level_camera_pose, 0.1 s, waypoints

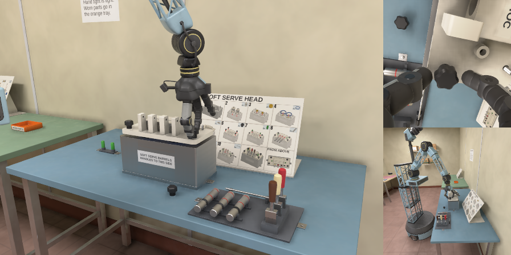R -1 279 1011, 4 99 11, 34 -12 93, 37, tips 0 -31 176, 30 125 157, 0 29 178, -30 124 157. Base. Camera 486, -1 26 96, 100 3 0
R500570503504599511534488593037t500500500i500500500m500500500r500500500 B500500500

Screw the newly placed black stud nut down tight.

R500570503504599511534488593032t500504500m500496500
